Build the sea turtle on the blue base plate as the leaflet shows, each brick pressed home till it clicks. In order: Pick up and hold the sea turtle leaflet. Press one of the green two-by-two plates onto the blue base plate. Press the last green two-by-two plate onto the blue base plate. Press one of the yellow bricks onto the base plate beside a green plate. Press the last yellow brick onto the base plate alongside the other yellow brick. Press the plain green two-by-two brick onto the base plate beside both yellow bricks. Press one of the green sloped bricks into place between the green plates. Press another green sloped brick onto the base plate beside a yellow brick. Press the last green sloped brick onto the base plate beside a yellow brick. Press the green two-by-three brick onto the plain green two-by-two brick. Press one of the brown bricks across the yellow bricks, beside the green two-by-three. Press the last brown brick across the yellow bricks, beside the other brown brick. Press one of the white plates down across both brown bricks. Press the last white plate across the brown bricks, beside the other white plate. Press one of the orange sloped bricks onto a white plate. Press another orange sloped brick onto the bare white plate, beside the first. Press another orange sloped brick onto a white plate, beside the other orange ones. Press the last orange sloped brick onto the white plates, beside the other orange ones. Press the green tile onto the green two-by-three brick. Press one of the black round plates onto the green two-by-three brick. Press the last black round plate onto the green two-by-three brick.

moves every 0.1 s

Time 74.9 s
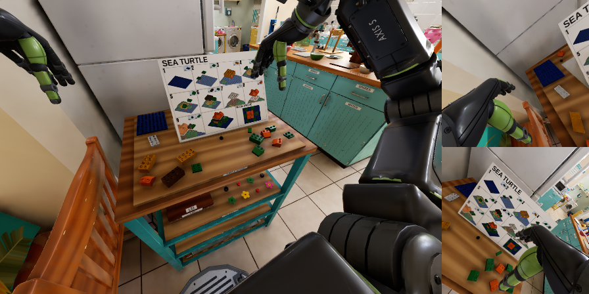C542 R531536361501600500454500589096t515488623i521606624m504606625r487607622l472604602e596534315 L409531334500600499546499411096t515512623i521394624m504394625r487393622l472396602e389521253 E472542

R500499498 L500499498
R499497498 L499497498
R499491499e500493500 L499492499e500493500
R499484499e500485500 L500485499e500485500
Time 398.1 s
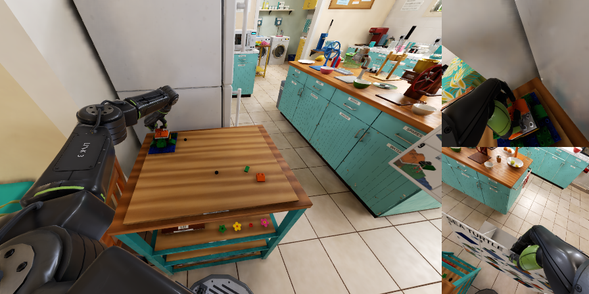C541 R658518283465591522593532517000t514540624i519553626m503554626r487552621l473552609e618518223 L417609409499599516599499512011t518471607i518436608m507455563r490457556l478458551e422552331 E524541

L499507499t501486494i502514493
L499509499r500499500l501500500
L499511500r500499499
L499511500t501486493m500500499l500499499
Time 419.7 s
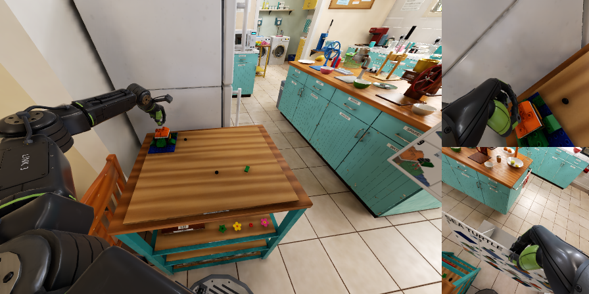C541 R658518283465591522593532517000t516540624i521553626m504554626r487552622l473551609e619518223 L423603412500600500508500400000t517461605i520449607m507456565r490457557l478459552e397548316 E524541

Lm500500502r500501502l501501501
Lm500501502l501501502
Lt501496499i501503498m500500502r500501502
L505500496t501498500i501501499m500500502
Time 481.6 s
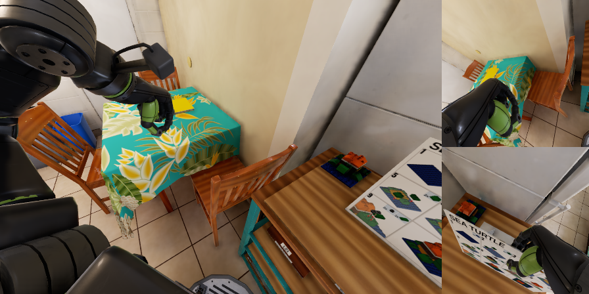C541 R661560282444583499574550546023t515528625i521566625m504566626r487566622l473568609e627539217 L464551323500600500479500402000t517461606i519449607m506456568r490459561l479460555e389535304 E524541

R507470505500499500500i500498500
R504466503
R501475501i499500500
R499489500i500501500
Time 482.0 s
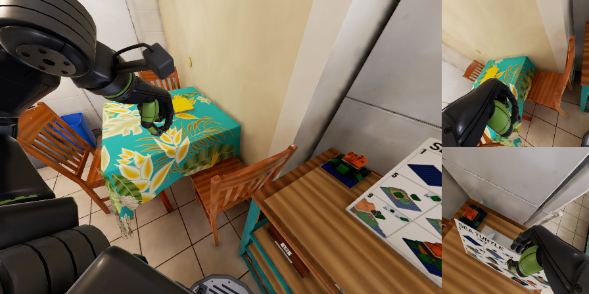C541 R664548284444583499573550547022t515528625i521565625m504565626r487566622l473568609e623530228 L464551323500600500479500402000t517461606i519449607m506456568r490459561l479460555e389535304 E524541

hold
hold
hold
hold
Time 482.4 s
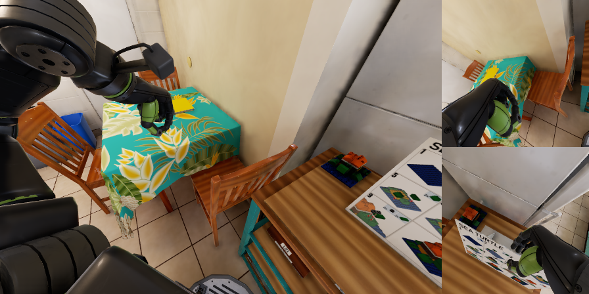C541 R664548284444583499573550547022t515528625i521566625m504565626r487566622l473568609e623530228 L464551323500600500479500402000t517461606i519449607m506456568r490459561l479460555e389535304 E524541

R489499497500499499500t500491500i500509500m500509500r500509500l500509500 Lt500499500i500501500
R478499495501498497500t500489500i500511500m500512500r500510500l500512500 Lt499506501i499491502m500500502r500500501l500501501
R469499493502496494500r500509500l500509500 Lt499517502i498482501m500499503r500501503l500500502
R463498492502493491500 Lt497521501i497479500m500499504r500502504l500500502
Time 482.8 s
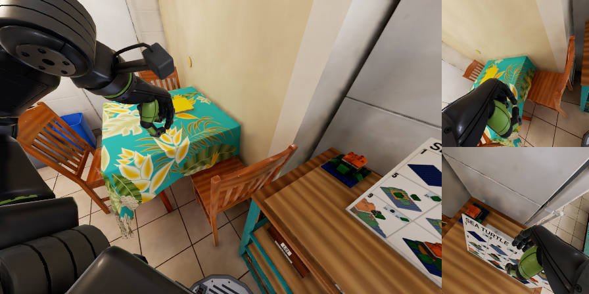C541 R656548282448586498574546550042t514518625i521575625m504576626r487576622l472579609e626535218 L464551323500600500479500402004t517468607i518440609m506456570r490459562l478460556e389535304 E524541

R457499491501492490500 Lt499514500i498484499m500500502r500501503l500500502
R450500491501491489500 Lt500508500i499490499m500501503r500500502l500500502
R445500490502490489500 Lt501503500i500496500
R444500489502490489500 Lt501501499l500500501
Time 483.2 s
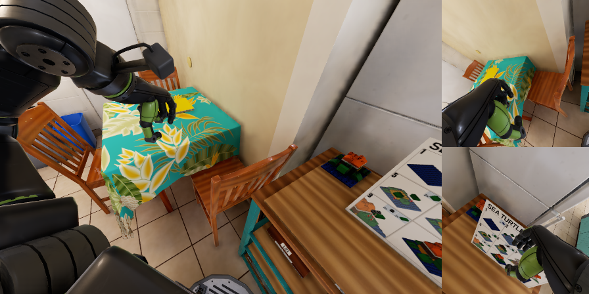C541 R637549278464593494573532560045t514517625i521576625m504577626r487577622l472579609e627540205 L464551323500600500479500402028t516483607i516423608m506456574r490460566l478460559e389535304 E524541

R444500489502491489500 Lt500500499
R445500489503491489500 Ll501501501
R445500489504490490500
R445500489504490490500e498495496
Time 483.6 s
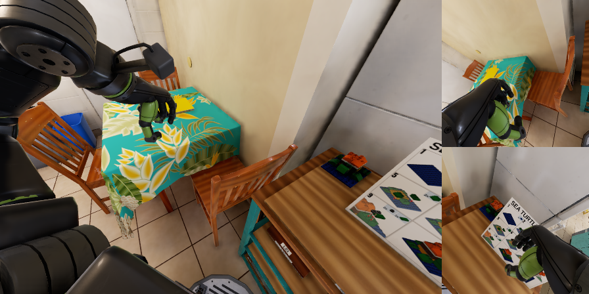C541 R614550274481598495569516571045t514517625i521576625m504577626r487577622l472579609e627542199 L464551323500600500479500402028t516483606i516423608m506456574r490460566l479461560e389535304 E524541

R447501490504490489500e498491500
R450501490504490489500
R457500492503492491500
R467500494502495495500
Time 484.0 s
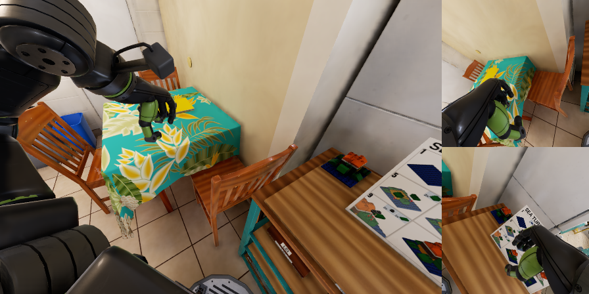C541 R596551270497600499561503579045t514517625i521576625m504577626r487577622l472579609e626538201 L465551323500600500479500402028t516483606i516423608m506456574r490460566l479461560e389535305 E524541

R478499496501497498500
hold
R498499499
hold
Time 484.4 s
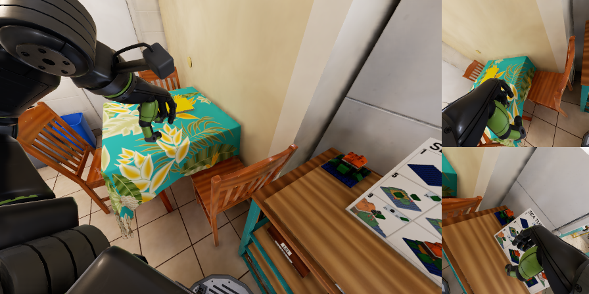C541 R588551269500600501558499581045t514517625i521576625m504577626r487577622l472579609e626536203 L465551323500600500479500402028t516483606i516423608m506456574r490460566l479461560e389535304 E524541

hold
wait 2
R501500501
L501499500
hold
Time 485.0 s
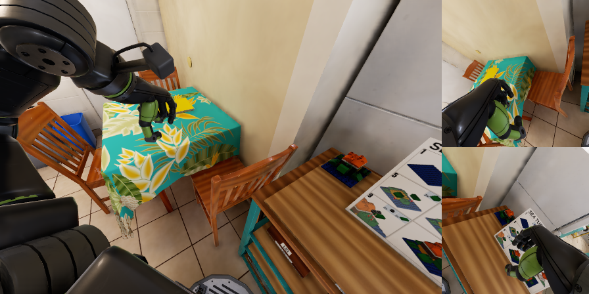C541 R588551269500600500558500582045t514517625i521576625m504577626r487577622l472579609e626536203 L465551323500600500479501402028t516483606i516423608m506456574r490460566l479461560e389535305 E524541

hold
hold
hold
hold
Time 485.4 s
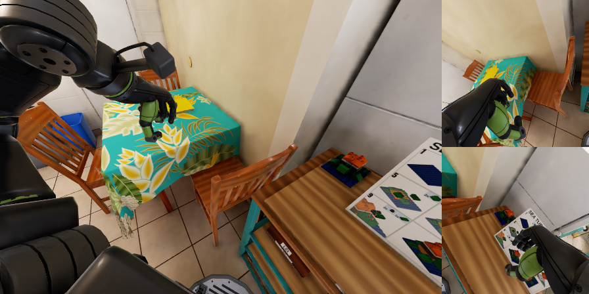C541 R588551269500600500558500582045t514517625i521576625m504577626r487577622l472579609e626536203 L465551323500600500479500402028t516483606i516423608m506456574r490460566l479461560e389534305 E524541

hold
hold
hold
hold
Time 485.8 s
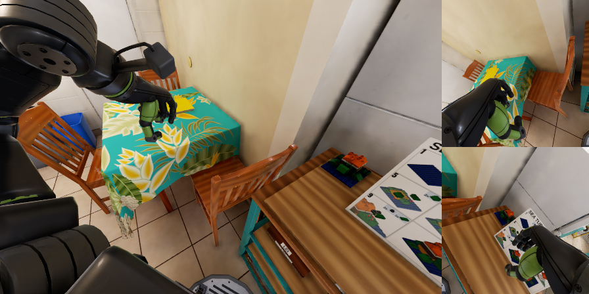C541 R588551269500600500558500582045t514517625i521576625m504577626r487577622l472579609e626536203 L465551323500600500479500402028t516483606i516423608m506456574r490460566l479461560e389534305 E524541

done
